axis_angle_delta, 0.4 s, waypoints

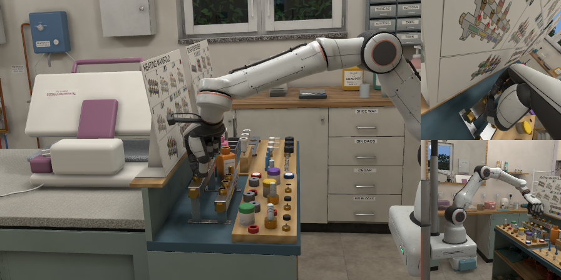R 731 34 986, 2 -4 -100, 42 -90 4, 4, tips 25 50 153, 25 86 155, 9 64 89, -15 61 79, -31 59 72. Base. Camera 450 1349 1435, 17 -95 -25, -98 -17 -5

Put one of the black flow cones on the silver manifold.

position: -0.4 0.0 0.8; rotation: -0.05 0.05 1.00 1.9; gripper: 0.8; thumb: 0.0 -0.2 0.0; index: 0.0 0.2 0.0; middle: 0.0 0.0 0.0; ring: 0.0 0.0 0.0; little: 0.1 -0.1 0.1
base: 0.0 0.0 0.0
